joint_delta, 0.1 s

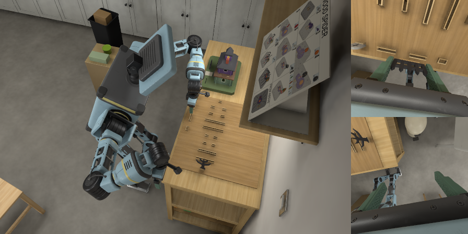R joints 170 77 -113 110 -66 115 -144, 358 -430 384, 1 1 -100, 0 -100 -1, 110. L joints 107 48 -96 129 80 -84 80, 374 178 97, 1 -1 -100, -4 -100 1, 71. Torso joints 435. Base. Camera 562 -924 1634, -15 54 -83, 97 25 -1

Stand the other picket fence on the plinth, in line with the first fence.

L514584505506520498421490 B500500500
